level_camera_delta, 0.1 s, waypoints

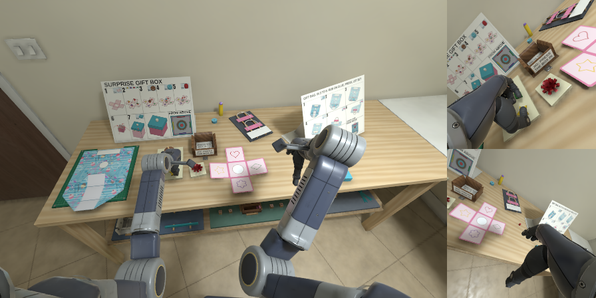R 215 472 376, -1 100 1, 10 -1 99, 96, tips 15 -12 123, 21 106 124, 4 106 125, -13 107 122, -28 104 102. L -193 657 515, 0 99 12, -1 12 -99, 13, tips 17 -27 106, 17 -66 108, 6 -44 74, -10 -40 66, -22 -39 60. Base. Camera 1472, 0 73 69, 100 0 0

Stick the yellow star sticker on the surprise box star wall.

R500500500500500500500 L463493501500500500515t498510501i499490500m500500500r500500500l500500499
